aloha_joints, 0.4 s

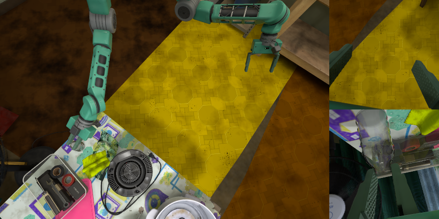R joints 25 -44 37 89 -32 -48 69, 354 -526 87, 43 -71 -56, 85 52 0, 24. L joints 43 -46 54 105 59 -110 141, 353 435 232, 54 -4 -84, -50 -82 -28, 104. Torso joints 305. Base. Camera 569 -246 902, -26 22 -94, 39 92 10
[0.756, -0.795, 0.941, 1.835, 1.032, -1.914, 2.464, 1.00, 0.441, -0.765, 0.653, 1.558, -0.559, -0.832, 1.206, 0.23, 0.305, 0.000, 0.000, 0.000]

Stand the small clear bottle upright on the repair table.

[0.756, -0.795, 0.941, 1.835, 1.033, -1.914, 2.464, 1.00, 0.443, -0.768, 0.653, 1.561, -0.559, -0.830, 1.204, 0.44, 0.305, 0.000, 0.000, 0.000]
